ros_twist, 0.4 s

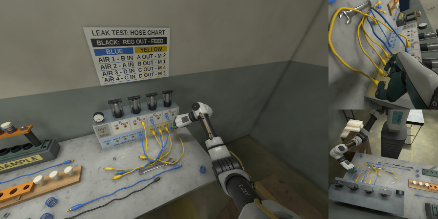R 604 -351 943, 53 -2 -85, 6 100 2, 18, tips 17 24 106, 17 70 107, 6 43 75, -10 40 66, -21 39 59. Base. Head -22 33. Camera 84 -39 1499, 76 -31 -56, -38 -93 0

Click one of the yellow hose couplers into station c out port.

twist: {linear: {x: 0.006, y: 0.003, z: -0.021}, angular: {x: -0.03, y: -0.03, z: 0.09}}
gripper: {position: 0.018}
thumb: {thumb_x: 0.000, thumb_y: 0.000, thumb_z: 0.000}
index: {index_x: 0.000, index_y: 0.000, index_z: 0.000}
middle: {middle_x: 0.000, middle_y: 0.000, middle_z: 0.000}
ring: {ring_x: 0.000, ring_y: 0.000, ring_z: 0.000}
little: {little_x: 0.000, little_y: 0.000, little_z: 0.000}
cmd_vel: {linear: {x: 0.000, y: 0.000}, angular: {z: 0.000}}
head: {pan: 0.00, tilt: 0.00}
